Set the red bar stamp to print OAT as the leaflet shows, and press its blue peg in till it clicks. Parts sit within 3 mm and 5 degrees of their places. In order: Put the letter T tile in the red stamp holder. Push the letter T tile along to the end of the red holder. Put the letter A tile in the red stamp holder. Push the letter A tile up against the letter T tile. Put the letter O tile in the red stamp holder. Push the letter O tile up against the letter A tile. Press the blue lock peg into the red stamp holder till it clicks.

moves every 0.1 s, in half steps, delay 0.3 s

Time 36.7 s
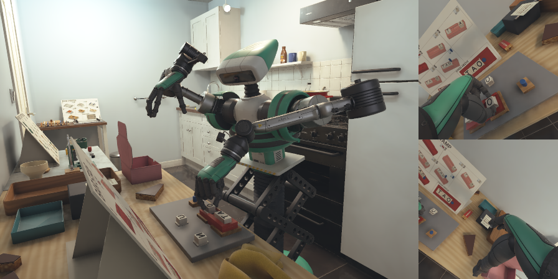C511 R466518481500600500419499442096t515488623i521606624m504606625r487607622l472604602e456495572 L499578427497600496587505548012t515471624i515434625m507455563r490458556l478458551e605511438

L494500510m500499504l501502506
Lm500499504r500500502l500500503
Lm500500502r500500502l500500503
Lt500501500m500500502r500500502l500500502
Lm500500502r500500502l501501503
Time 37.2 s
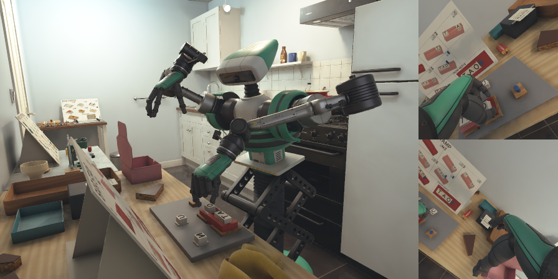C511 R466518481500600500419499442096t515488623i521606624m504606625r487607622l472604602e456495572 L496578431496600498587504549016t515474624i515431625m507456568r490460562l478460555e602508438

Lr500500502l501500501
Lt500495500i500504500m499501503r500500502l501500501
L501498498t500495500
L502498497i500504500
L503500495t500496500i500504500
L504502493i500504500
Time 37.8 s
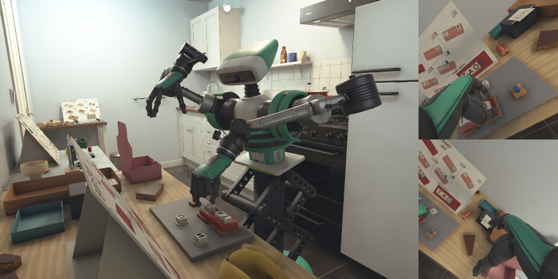C511 R466518481500600500419499442096t515488623i521606624m504606625r487607622l472604602e456495572 L496578432496600498587504549014t515473624i515433625m506456573r490460566l479461559e602508438

L506502490t500497500i500504500
L510500485t499496500i500505500
L514500478i500505500
L513500475t500496500i501505500
L512498477t500496500i500505500
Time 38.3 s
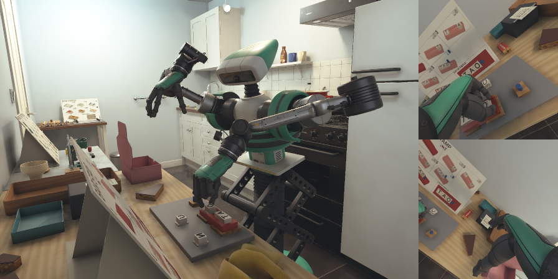C511 R466518481500600500419499442096t515488623i521606624m504606625r487607622l472604602e456495572 L497578429496600498587504549005t515468624i516439625m506457574r490460566l479461560e603509438

L511498483t500496500i500505500
L508500488t500496500i501505500
L504500493t500496500
Lt500496500
Lt500496499i501506498
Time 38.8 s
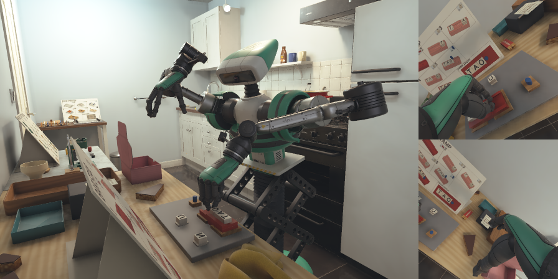C511 R466518481500600500419499442096t515488623i521606624m504606625r487607622l472604602e456495572 L500578424496600498587504549000t515462624i516445626m506457574r490460566l479461560e607512439

Lt500490496i501512496m501500498r500500498l500500498
Lt500495498i501506498m501500497r500500497l500500497
L499490502t500497499i501503499r500500498l500500498
L497474505t499504500i499495501m500501500l501500500e500502500
L491464518t499511500i497483502m500500502r500500502l500500502e497490501
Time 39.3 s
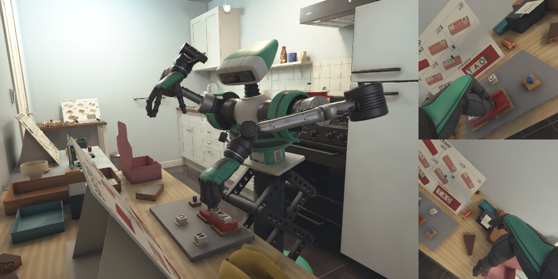C511 R466518481500600500419499442096t515488623i521606624m504606625r487607622l472604602e456495572 L501578423496600498587504549000t516460624i517449625m506456573r490460565l479461559e607513439

L481464538t499512499i497480501e481474500
L468472560t500510500
L458488580i500492498
L456500583i500498498
L462504571499500502500
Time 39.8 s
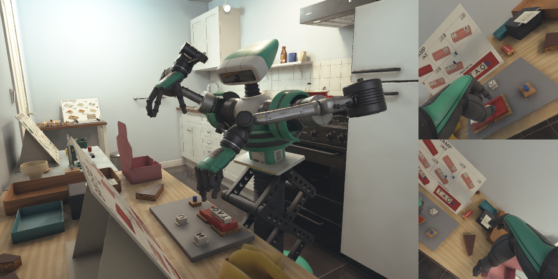C511 R467518481499600500419499442096t515488623i521606624m504606625r487607622l472604602e456494572 L498571429496600498587505549010t515471624i515436628m507457574r490460565l479461559e606510439

L474502552i500501500
L483500534
L491500518
L496500507500500500500
hold
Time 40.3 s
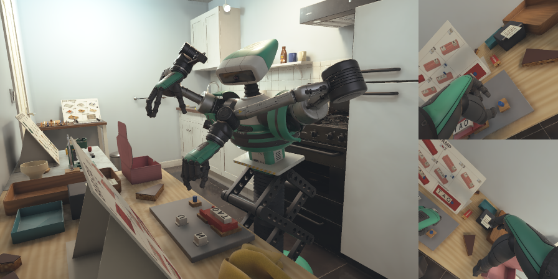C511 R466518481500600500419499442096t515488623i521606624m504606625r487607622l472604602e456494572 L488571446495600497587505549015t515475625i515432625m507456574r490460566l479461559e592499439

hold
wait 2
L500512500
L500528500
L500538500
L500536500
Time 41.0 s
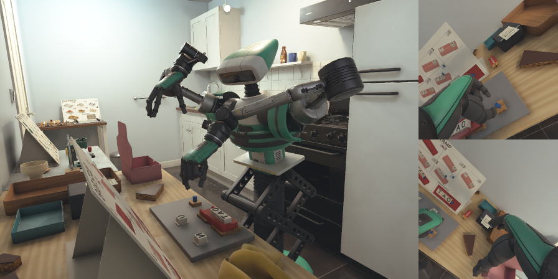C511 R466518481500600500419499442096t515488623i521606624m504606625r487607622l472604602e456494572 L487571448495600497587505549015t515475625i515432626m507456574r490460566l479461559e590498439

L500528500
L500518500
L502510501
hold
hold
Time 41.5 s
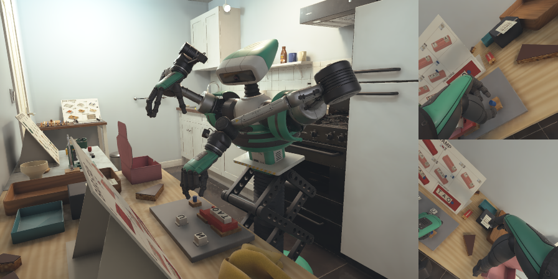C511 R466518481500600500419499442096t515488623i521606624m504606625r487607622l472604602e456495572 L487579448496600497587505549015t515475625i515432626m507456574r490460566l479461559e587500438

hold
Lt500494500i500506500
hold
Lt500494500i501506500
Lt500495500i501507500
Lt500495500i501506500
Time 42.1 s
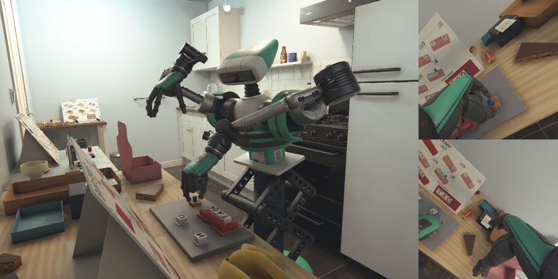C511 R466518481500600500419499442096t515488623i521606624m504606625r487607622l472604602e456494572 L488581448495600497587505549011t515472625i515435626m507456574r490460566l479461559e587500438

Lt500495500i501506500
Lt500497499i500504499
Lt501491497i502510496m500500499r500500499l500500499
L500500500t501485494i502516493m500500497r500500497l500500497
Lt502482494i503518493l501500497
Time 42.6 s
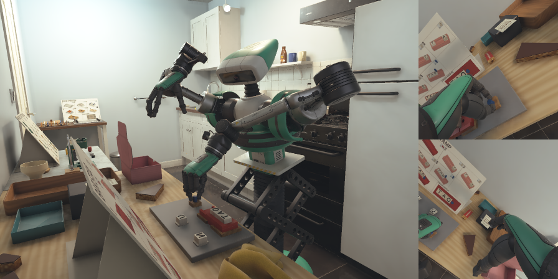C511 R466518481500600500419499442096t515488623i521606624m504606625r487607622l472604602e456494572 L487581448495600497587505549002t515466625i516442626m507456574r490460566l479461559e587500438

L500488500m500500497r500500497
L500470500t502482494m500500497r500500497l501499498
L508458488m500500497l500500498
L520458465m500500497r500500497l500500498
L533468441m500500497r500500497l500500498
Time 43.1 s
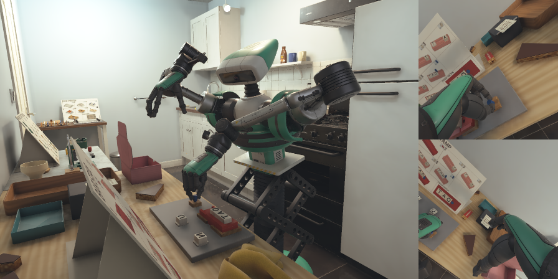C511 R466518481500600500419499442096t515488623i521606624m504606625r487607622l472604602e456495572 L487579448495600497587505549000t515465624i516443626m507456570r490460562l479461556e587500438

L543484421
L545500419m500500497r500499498l500499498
L539508432e550552499
L527512451
L517514470m500499498r499499499l500499499
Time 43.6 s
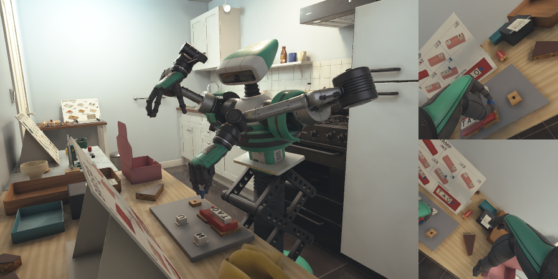C511 R466518481500600500419499442096t515488623i521606624m504606625r487607622l472604602e456495572 L495572434495600498587505549000t515465624i516443626m507456566r491460558l479460553e599503439

L509510487
L503504495
Lr500498499
L500500500
hold
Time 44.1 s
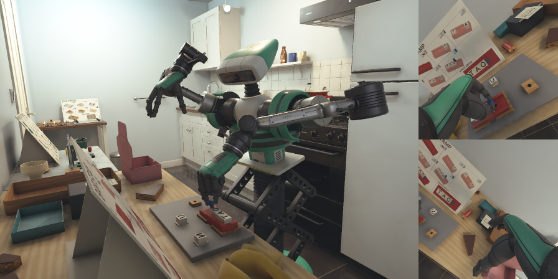C511 R466518481500600500419499442096t515488623i521606624m504606625r487607622l472604602e456494572 L500575425496600498587505549001t515465624i516443626m507455563r490459557l478459552e608512439

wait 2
L500502500
L500506500
L501508498
L503508499
L503508499
L500508500
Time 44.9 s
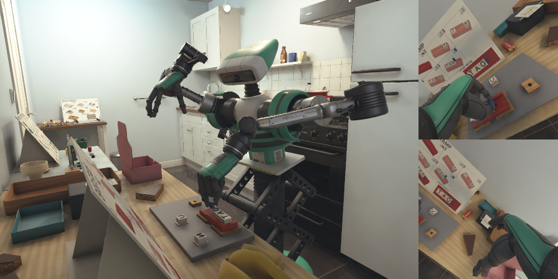C511 R466518481500600500419499442096t515488623i521606624m504606625r487607622l472604602e456494572 L500576425496600497587505549001t515465624i516443626m507455563r490457556l478458551e607512439

L499506497
L501504498
L502504501
L501506503
hold
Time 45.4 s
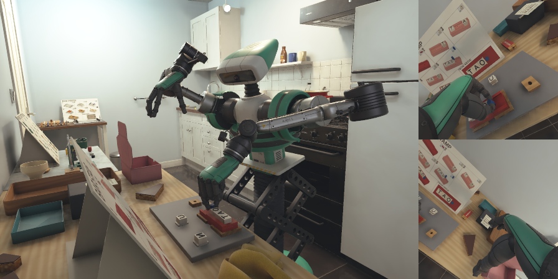C511 R466518481500600500419499442096t515488623i521606624m504606625r487607622l472604602e456494572 L500578424496600497587505549001t515465624i516443626m507455563r490457556l478458551e607513439

hold
Lt503482493
L500506500t505474489i505525488
L502510501t505472488i505527487
L503512499
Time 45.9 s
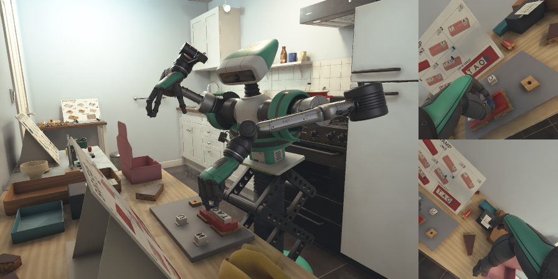C511 R466518481500600500419499442096t515488623i521606624m504606625r487607622l472604602e456494572 L500578424495600497587505549001t515465624i516443626m507455563r490457556l478458551e607513439

L503514499i506528486
L503516499
L503520499
L503522499
L503524499
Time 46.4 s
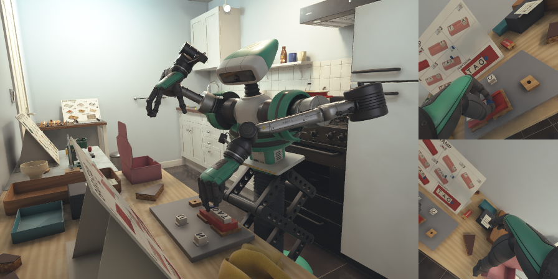C511 R466518482500600499419499442096t515488623i521606624m504606625r487607622l472604602e456494572 L500579424495600497587506549000t516464624i516443626m507455563r490457556l478458551e607513439

L504524500
L504524500t503473488
L504526500
hold
L504522498
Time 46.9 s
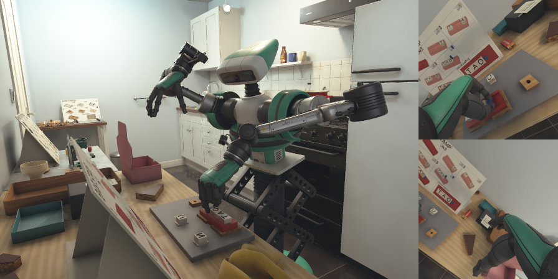C511 R467518482499600499419499442096t515488623i521606624m504606625r487607622l472604602e456494572 L500580425495600497587506549000t516463624i516443626m507455563r490457556l478458551e607513438

L504516498
L504512498
L504506498
L503502499
L503502499
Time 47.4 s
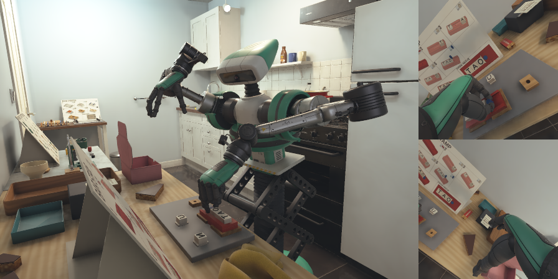C511 R466518482500600499419499442096t515488623i521606624m504606625r487607622l472604602e456495572 L500580425495600497587506549000t515463623i516443626m507455563r490457556l478458551e607513438

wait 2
L501500498t501485495i503517494
Lt500499500i500502500
Lt500501500i500499500
Lt500501500i500498500
Lt500502500i500497500
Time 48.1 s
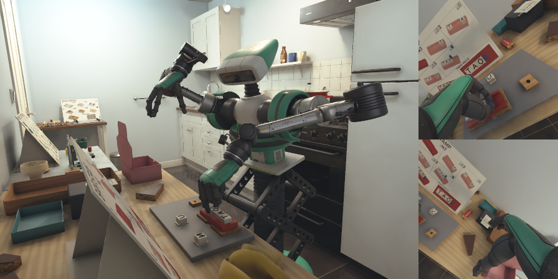C511 R466518481500600500419499442096t515488623i521606624m504606625r487607622l472604602e456494572 L501580425495600497587505549000t515463624i516443626m507455563r490457556l478458551e607513438

L500498500t499503500i499496500
L500482500t499510500i498490499m500500502r500501502l500501502
L500464500t499519500i498483499m500501507r500502506l500501503
L506446499t500522500i499480499m500501505r500501505l501503504
L514434497t500514500i500487500m500503505r500501503l501501505
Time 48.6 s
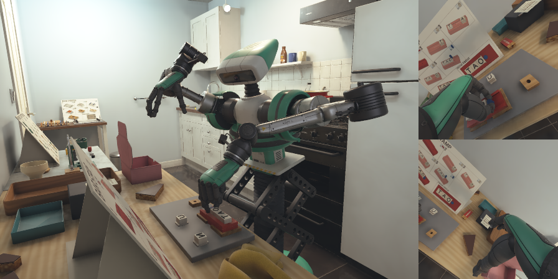C511 R466518481500600500419499442096t515488623i521606624m504606625r487607622l472604602e456494572 L501580424496600498587505550002t516465623i516441625m507455563r490457556l478458551e607513438

L529428492502500497500t500506501m499500506r500500502l500500503
L542430486503500495500t500500501i500500501r500500502l500500503
L545442486503500495500r500500502
L538456489503500495500i500501500r500500502
L526470493r500500502l500500501
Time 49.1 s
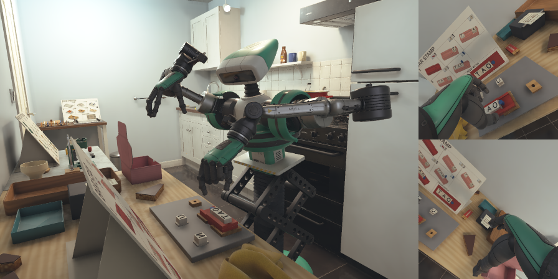C511 R466518481500600500419499442096t515488623i521606624m504606625r487607622l472604602e456494572 L505564423497600498587504550033t515487624i515420625m506457572r490459562l478460557e612515440

L515480495500500496500r500500502
L508490498
L503496499r500501501
hold
hold
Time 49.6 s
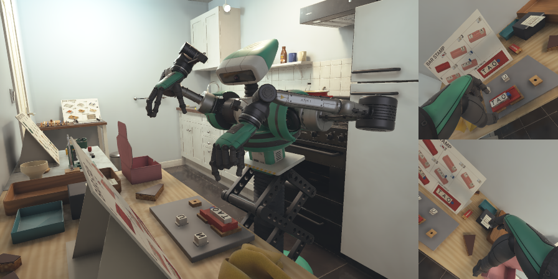C511 R466518481500600500419499442096t515488623i521606624m504606625r487607622l472604602e456494572 L512555421500600500587500550032t515486625i515421625m506456574r490459565l478461559e617522442

hold
hold
hold
hold
hold
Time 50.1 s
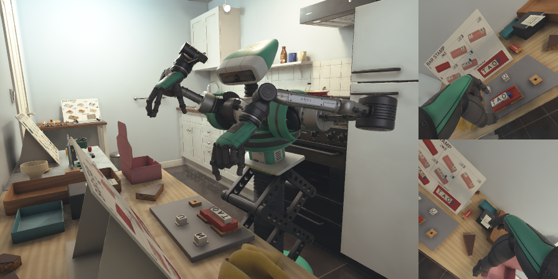C511 R466518481500600500419499442096t515488623i521606624m504606625r487607622l472604602e456494572 L512555421500600500587500550032t515486625i515421625m506456574r490460566l478461559e617521442

hold
hold
hold
hold
hold
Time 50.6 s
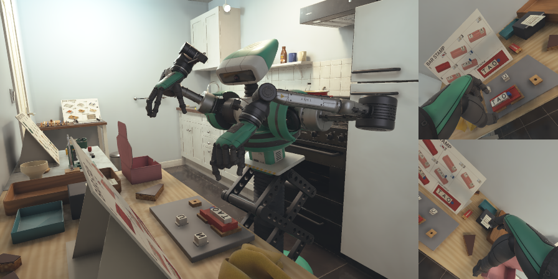C511 R466518481500600500419499442096t515488623i521606624m504606625r487607622l472604602e456494572 L512555421500600500587500550032t515486625i515421625m506456574r490460566l478461559e617521442

done
